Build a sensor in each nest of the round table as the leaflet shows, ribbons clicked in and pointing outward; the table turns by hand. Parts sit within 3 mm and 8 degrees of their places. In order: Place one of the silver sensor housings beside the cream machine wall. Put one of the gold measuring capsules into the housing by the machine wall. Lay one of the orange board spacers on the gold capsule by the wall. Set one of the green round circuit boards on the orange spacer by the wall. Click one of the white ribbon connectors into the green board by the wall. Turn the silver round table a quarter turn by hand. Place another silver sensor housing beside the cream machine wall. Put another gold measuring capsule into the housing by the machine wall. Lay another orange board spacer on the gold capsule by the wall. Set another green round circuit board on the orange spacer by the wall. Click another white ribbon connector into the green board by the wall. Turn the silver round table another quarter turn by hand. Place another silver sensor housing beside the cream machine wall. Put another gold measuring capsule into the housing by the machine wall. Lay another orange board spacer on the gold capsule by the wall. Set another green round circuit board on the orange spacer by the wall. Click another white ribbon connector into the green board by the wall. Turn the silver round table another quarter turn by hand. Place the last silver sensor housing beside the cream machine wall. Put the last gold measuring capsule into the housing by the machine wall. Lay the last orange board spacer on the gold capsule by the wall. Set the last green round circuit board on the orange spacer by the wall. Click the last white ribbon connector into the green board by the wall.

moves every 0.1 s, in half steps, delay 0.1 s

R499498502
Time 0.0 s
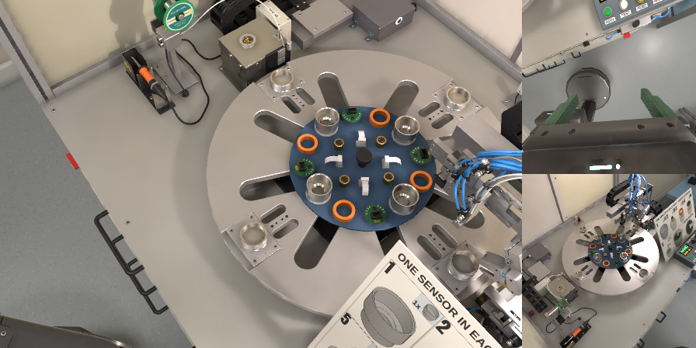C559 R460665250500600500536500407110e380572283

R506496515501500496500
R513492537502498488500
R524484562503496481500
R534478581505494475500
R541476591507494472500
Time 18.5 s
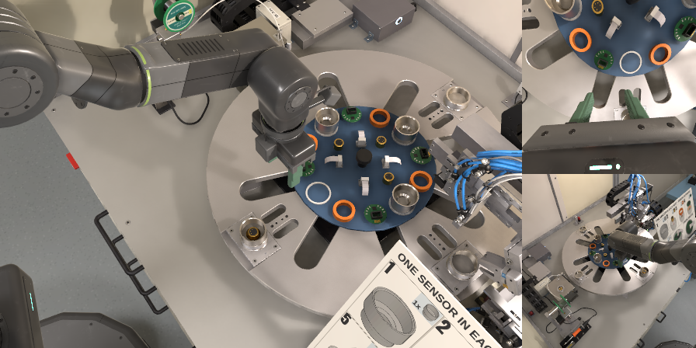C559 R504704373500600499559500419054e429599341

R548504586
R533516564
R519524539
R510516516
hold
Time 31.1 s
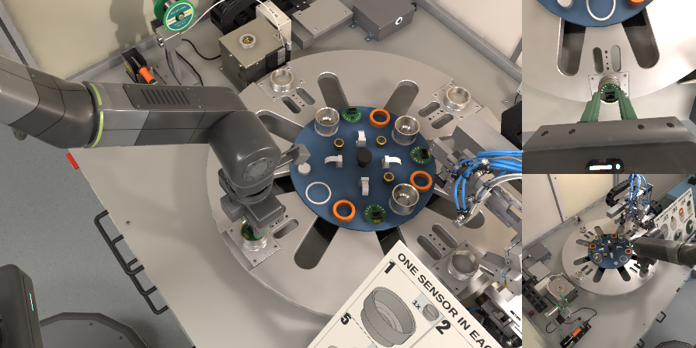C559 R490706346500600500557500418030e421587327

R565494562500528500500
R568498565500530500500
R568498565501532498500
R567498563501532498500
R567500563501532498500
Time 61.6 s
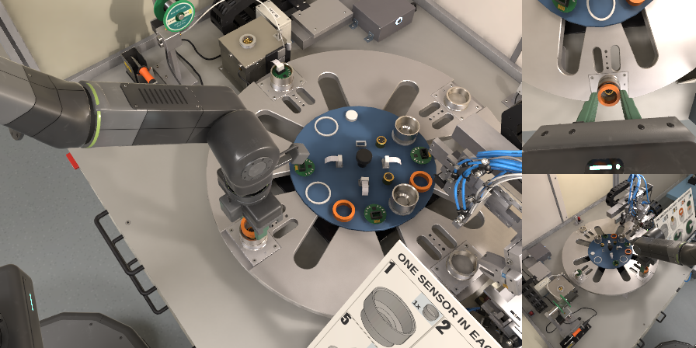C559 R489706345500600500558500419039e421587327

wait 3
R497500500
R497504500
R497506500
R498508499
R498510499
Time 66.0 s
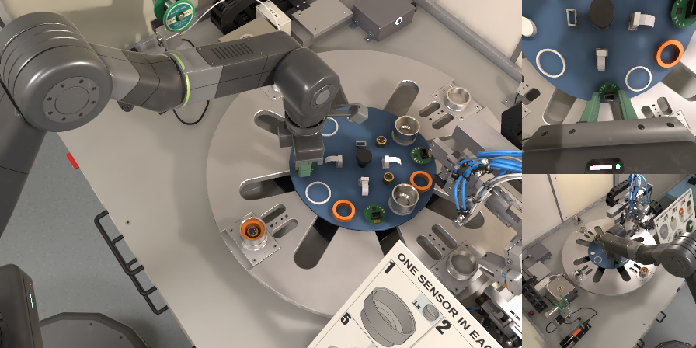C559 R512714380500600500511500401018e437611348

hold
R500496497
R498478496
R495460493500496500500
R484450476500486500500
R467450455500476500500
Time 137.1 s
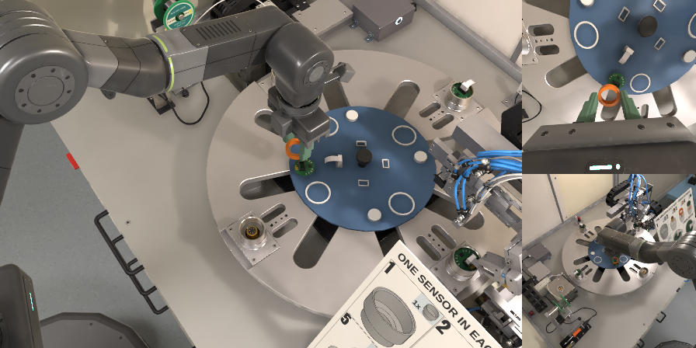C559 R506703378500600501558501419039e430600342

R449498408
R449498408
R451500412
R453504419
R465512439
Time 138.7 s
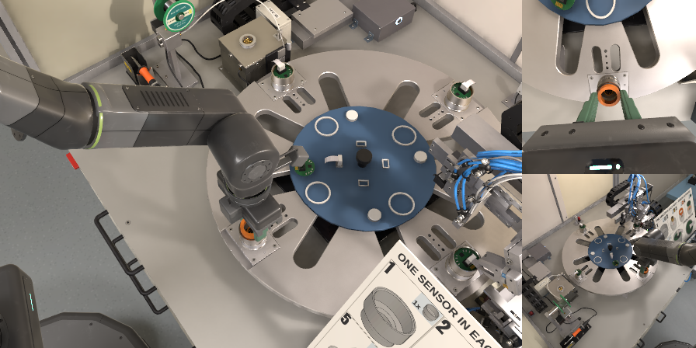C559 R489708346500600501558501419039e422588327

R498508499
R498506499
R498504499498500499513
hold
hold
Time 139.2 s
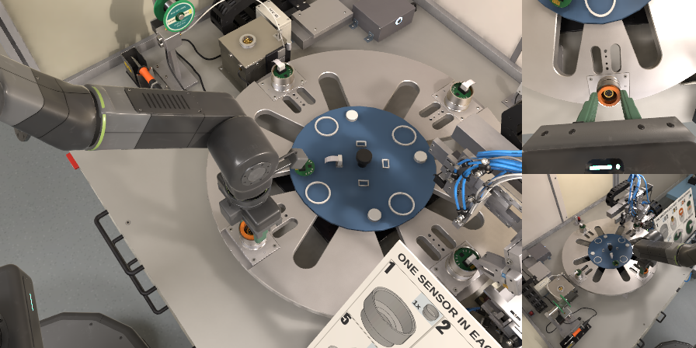C559 R489710346500600500558500419052e422588328

hold
hold
hold
R505478509500504500500
R515460523500508500481
R533466548500518500500
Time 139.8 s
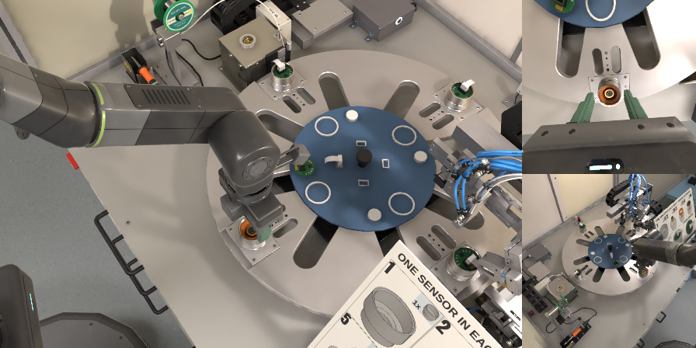C559 R490707347500600500556500417052e422588328

R549484572500530500500
R556496586500536500500
R558498587503538500500
R557498584503538500500
R553502578501534498500
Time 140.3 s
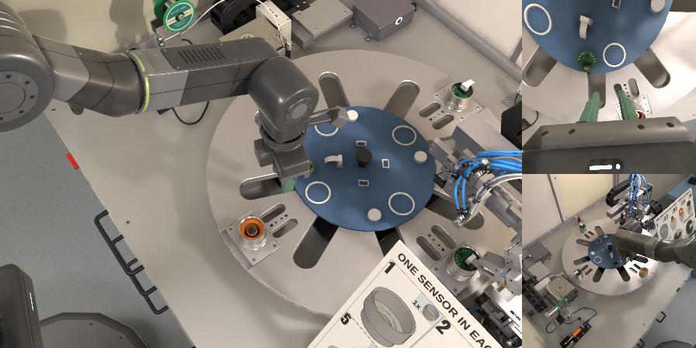C559 R504704368500600500529500404033e429596338

R538516558501528498500
R523526535501522498500
R510518516501512498500
hold
hold
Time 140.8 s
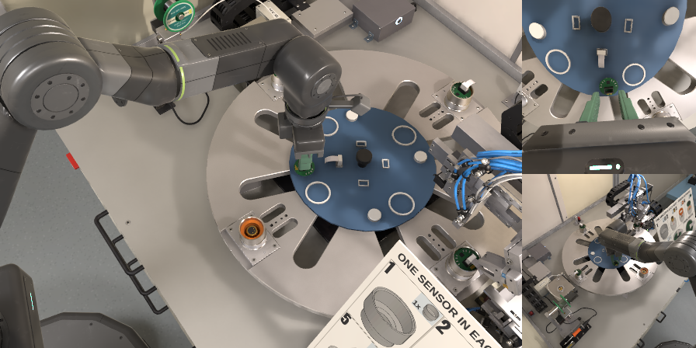C559 R512708380500600500509500400033e436608346

R500498497
R500502497
R498512499
R498522499
R498524499
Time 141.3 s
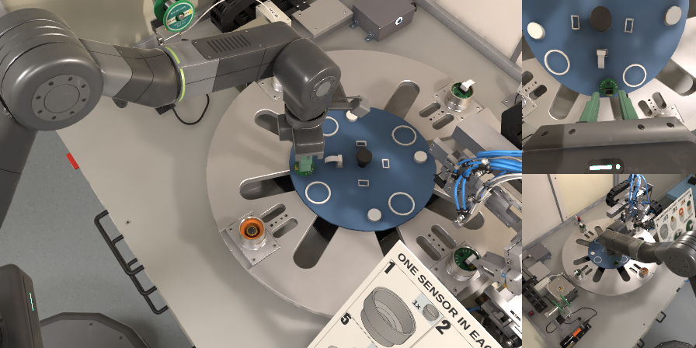C559 R512710380500600500509500400033e436608346

R498522499
R498516499
R498508499
hold
hold
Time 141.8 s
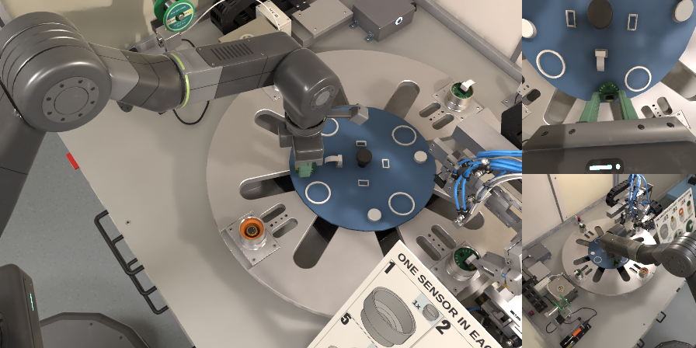C559 R512714380500600500509500400033e437610347

R497498497500500500468
hold
hold
hold
hold
hold
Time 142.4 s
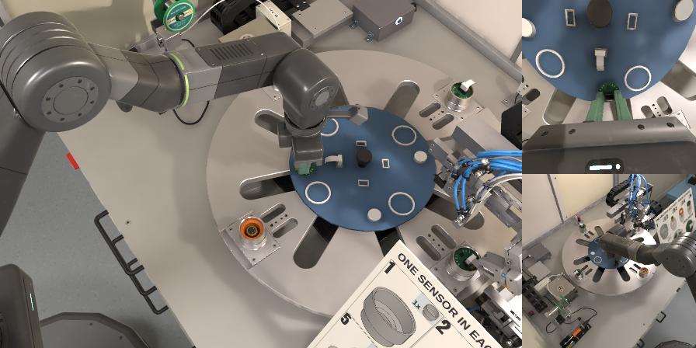C559 R512714380500600500509500400018e437610347

hold
hold
R498488499500498500500
R500470497500496500500
R490454484500490500500
R475448464500480500500
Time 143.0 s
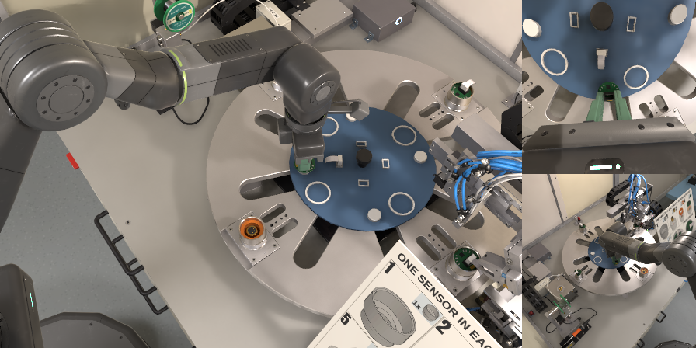C559 R511709379500600500513500401018e435607346

R461456444500474500500
R449478429500470500500
R444494420499470502500
R441498417499470502500
R443498419500468500500
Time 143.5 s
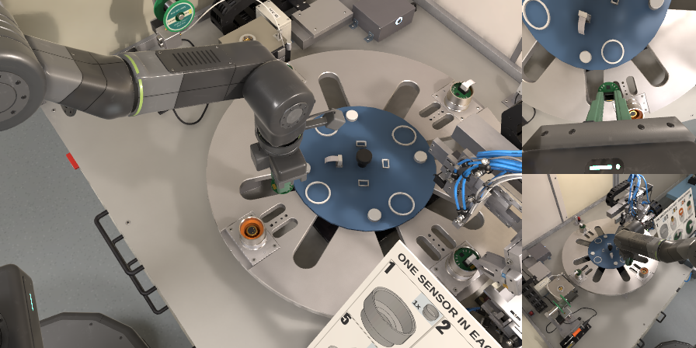C559 R500703362500600500537500407018e427595336

R446500424500470500500
R456508437499476502500
R469518456499484502500
R484516476500490500500
R492508491
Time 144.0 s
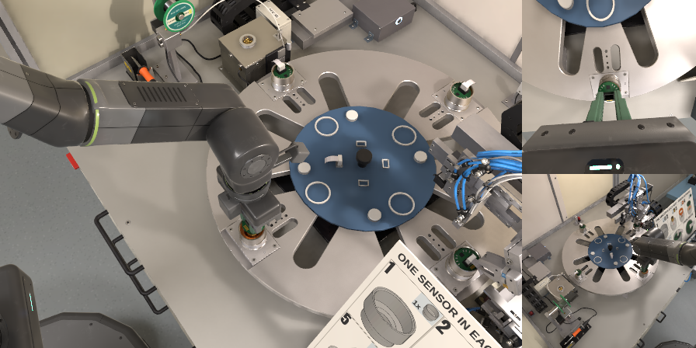C559 R488706345500600501558501418018e421587327

hold
hold
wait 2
R500502500
R500504500
R498506499
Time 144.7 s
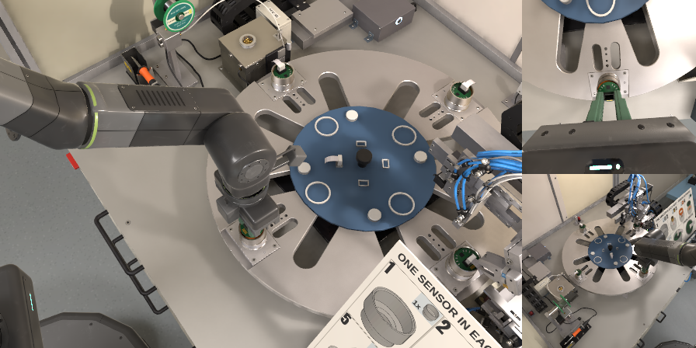C559 R488707345500600501558501418018e421587327

R496508499498500499500
R497510500
R500506500500500500500
R500502497
R498500499500500500512
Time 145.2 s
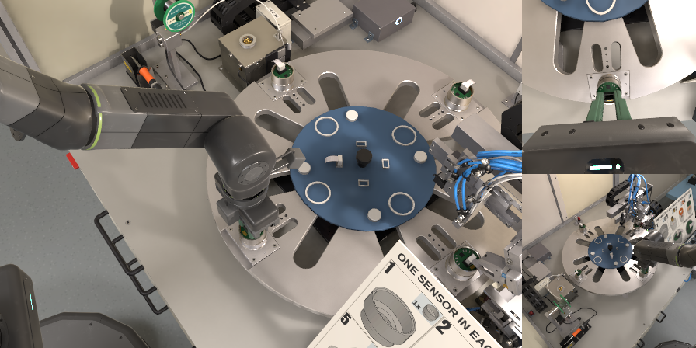C559 R488709345500600500558500418018e422588328

hold
hold
hold
hold
hold
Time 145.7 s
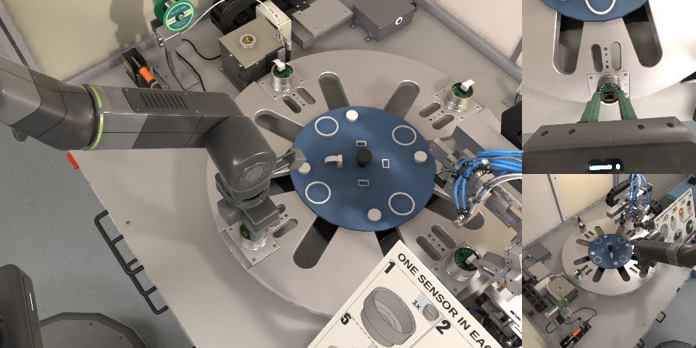C559 R488710345500600500558500418030e422588328

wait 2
R505480504
R515464513500504500497
R536470532500514500500
R554484550500524500500
R565494559500530500500
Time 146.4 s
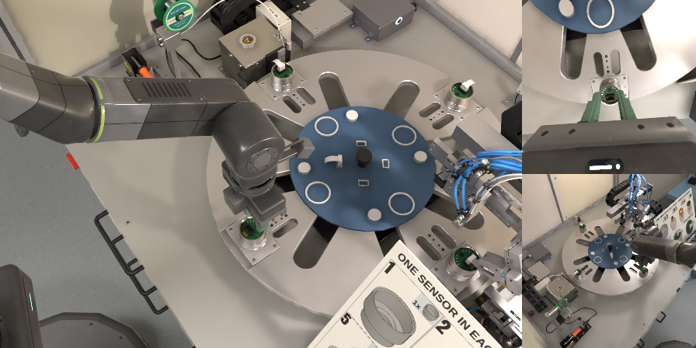C559 R492704349500600500554500416027e422588329

R568496562501532498500
R570498563501532498500
R570498563500532500500
R570500563500532500500
R568500562501532498500
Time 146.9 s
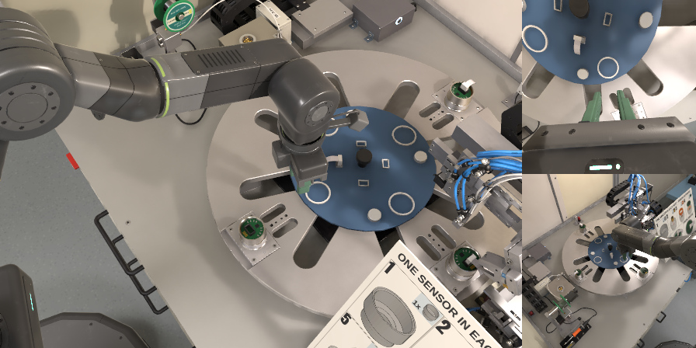C559 R513703368499600499523499403027e437606341

R565502559501530498500
R559504554501528498500
R543516539501522498500
R526524522501516498500
R511516509501510498500
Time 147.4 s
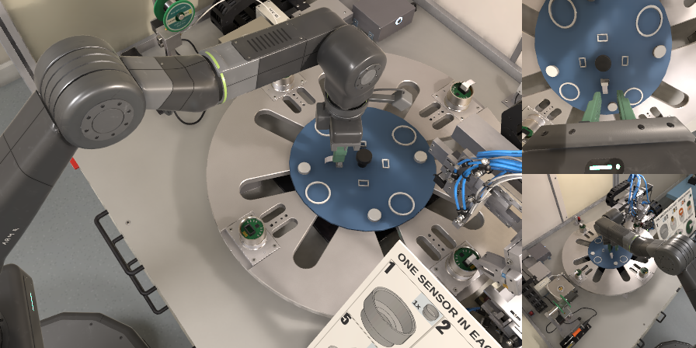C559 R528706382500600500499500400027e446621348

R502504501
hold
hold
R498514499500498500500
R497528497
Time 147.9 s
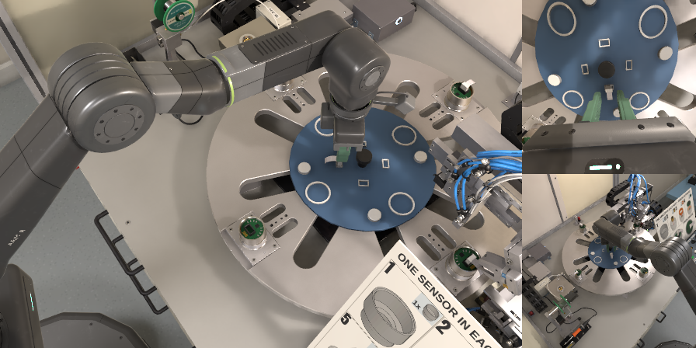C559 R530708383500600500495500400027e447624349

R498530499
R498522499
R497516497
R497510497
hold
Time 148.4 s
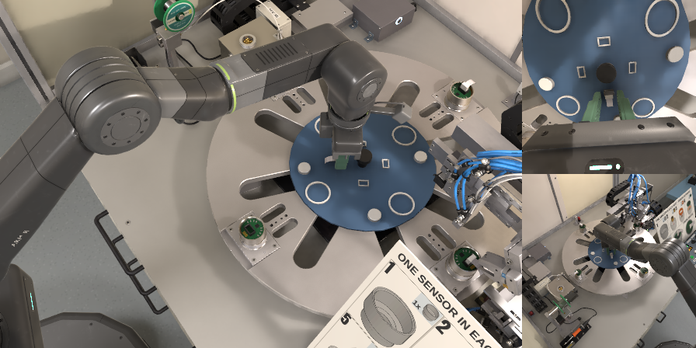C559 R530715383500600500496500400027e448627350

hold
R498498499500500500473
hold
hold
hold
hold
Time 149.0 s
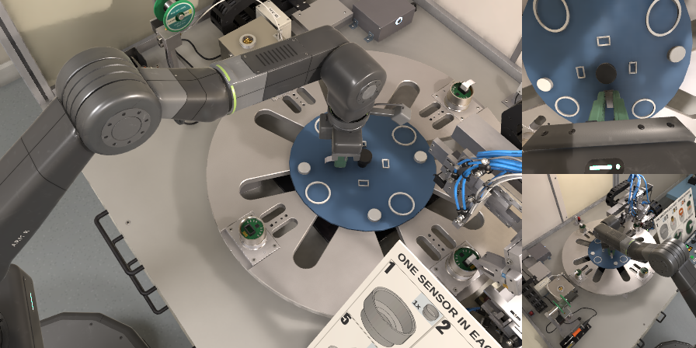C559 R530715383500600500496500400013e448627350

hold
R498494499
R498476499500498500500
R495454496500494500500
R480438481500484500500
R460434464500474500500
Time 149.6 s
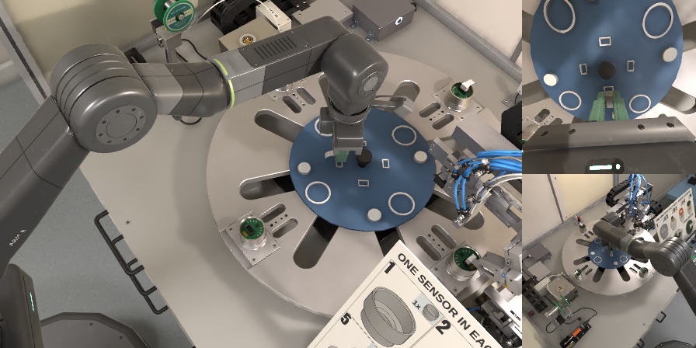C559 R528707382500600500502500400013e445621348

R441456446502470501500
R428482433502468501500
R422496428500468500500
R419498428498468499500
R419498428499468502500
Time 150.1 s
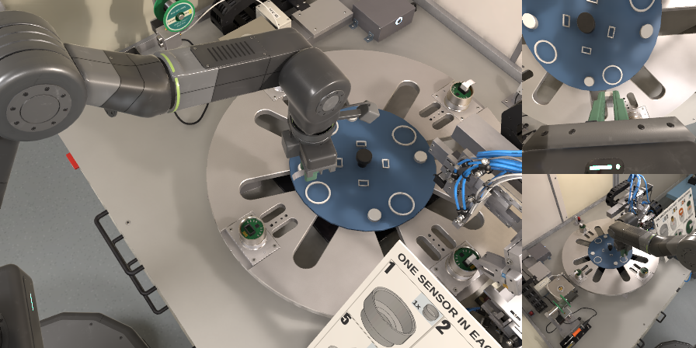C559 R511702366500600501529501404013e435602339

R419498428499470502500
R421500429500470500500
R427502434500472500500
R446512452499478502500
R467520470499486502500
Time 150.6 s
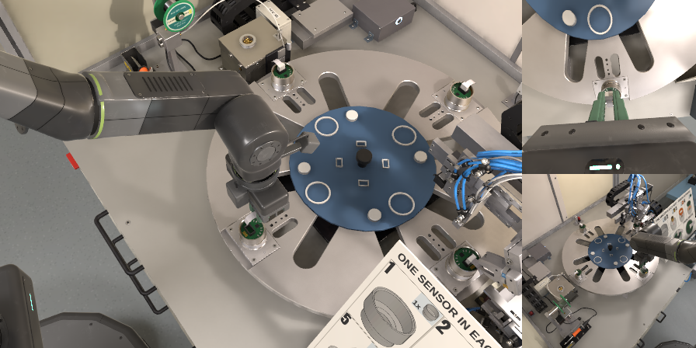C559 R491702348500600501554500416013e421587328

R483514486
R494502495500498500500
hold
hold
hold
R497502500
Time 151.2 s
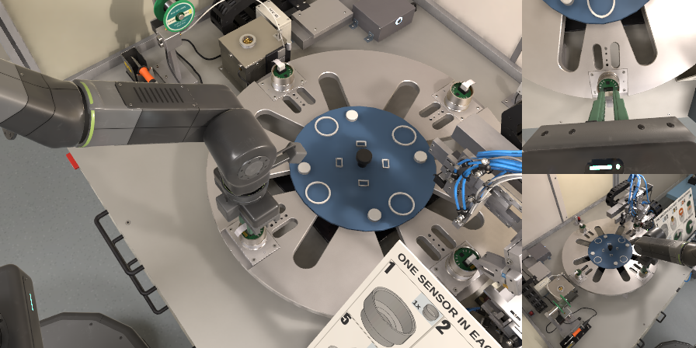C559 R488705345500600500558500419013e420586326

R497504500
R497506500
R498508499
R498508499
R498506499
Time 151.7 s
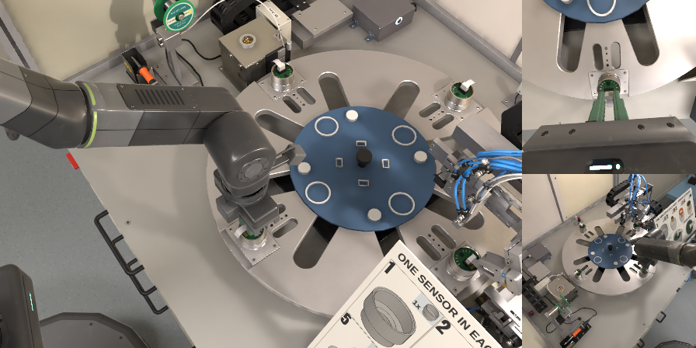C559 R488707345500600500558500419013e421587327

R498506499
R498508499
R498508499
R498508499
R498512499
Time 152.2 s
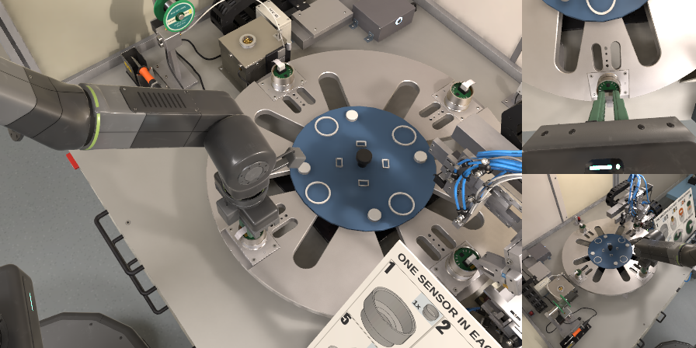C559 R488708345500600500558500419013e421587327

R498516499
R498520499
R498520499
R500500500500500500500
hold
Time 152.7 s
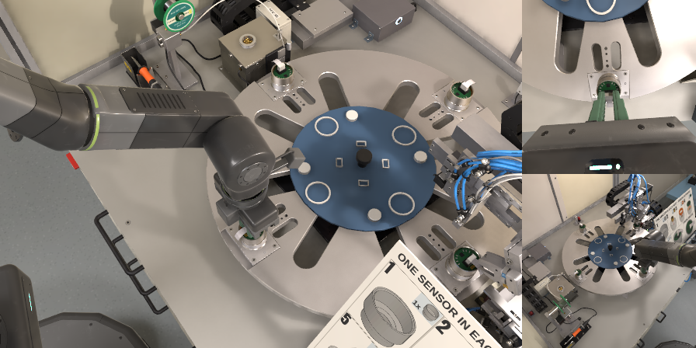C559 R488708345500600500558500419013e421587327

hold
hold
hold
hold
R498500499500500500514
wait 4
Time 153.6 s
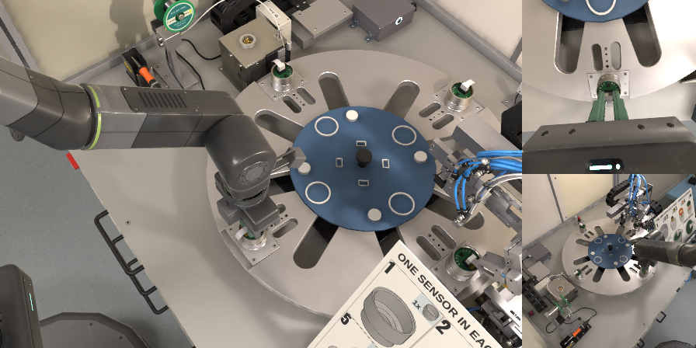C559 R488709345500600500558500419027e422588327

hold
hold
R498482499
R498464499500500500540
R497442497500500500540
R494428495500500500532
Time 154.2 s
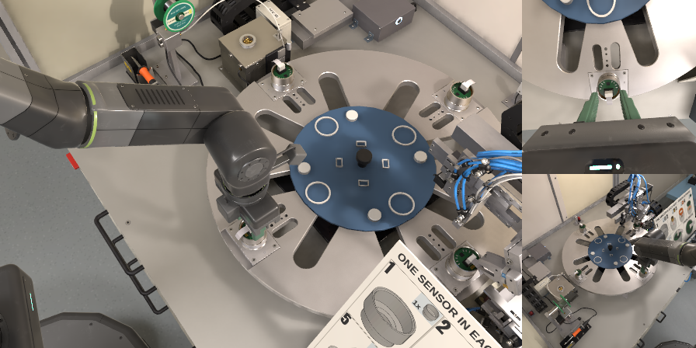C559 R488705345500600500558500419048e420586326

R488422490
R483424489
R483438489
R485454490
R491474492
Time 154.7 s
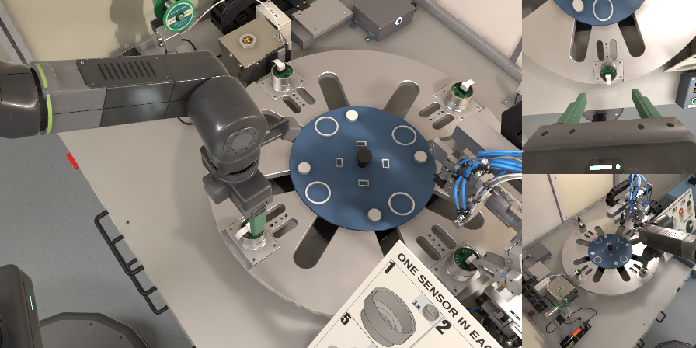C559 R485686343500600500558500419080e409579320

hold
hold
R497500500
hold
hold
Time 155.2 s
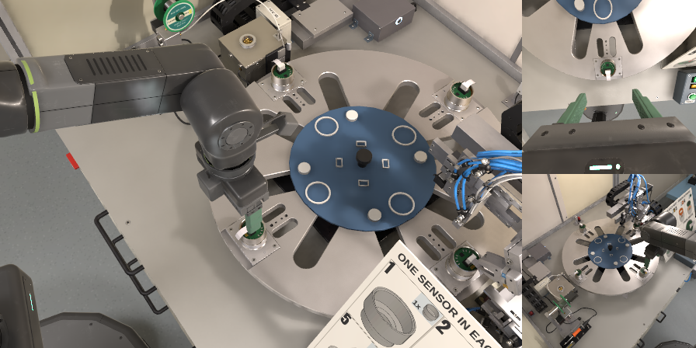C559 R484682342500600500558500419080e407578319

R497500500
hold
hold
hold
hold
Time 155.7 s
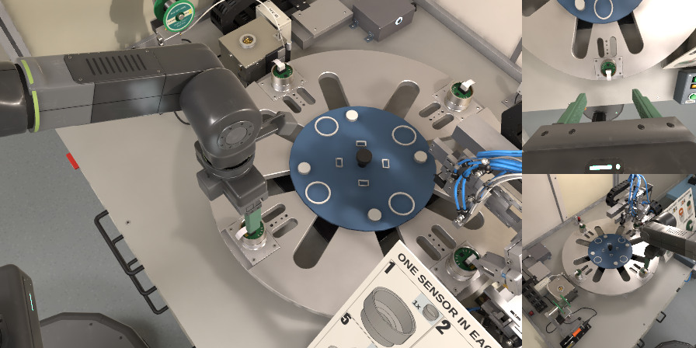C559 R484683343500600500558500419080e407578319

hold
hold
hold
hold
hold
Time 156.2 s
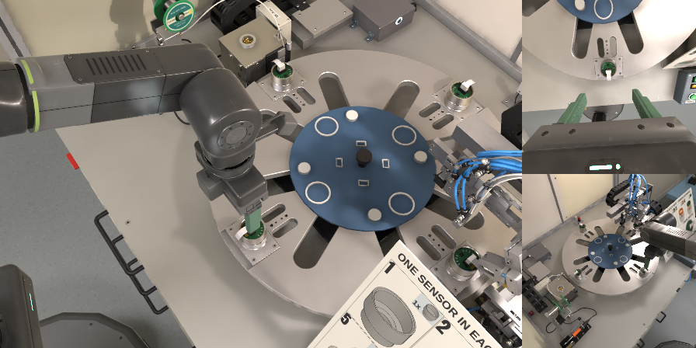C559 R484683343500600500558500419080e407578319

done
